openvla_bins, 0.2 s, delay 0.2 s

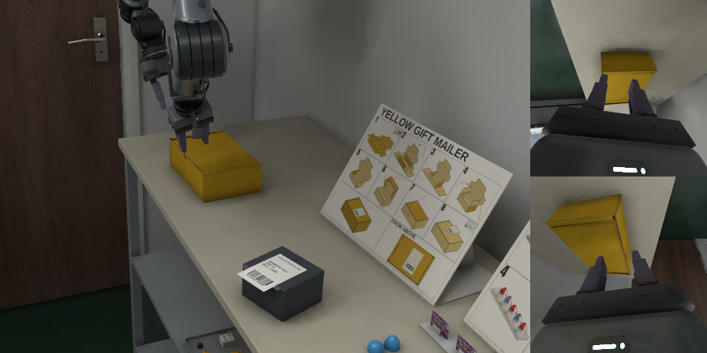R -172 -85 1789, 0 59 81, -89 36 -27, 46. L -251 -200 1999, 31 94 12, 90 -33 27, 39. Base. Camera 863, 4 -90 -44

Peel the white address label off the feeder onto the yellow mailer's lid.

128 128 128 128 128 128 126 128 128 128 128 128 128 105 87 130 128
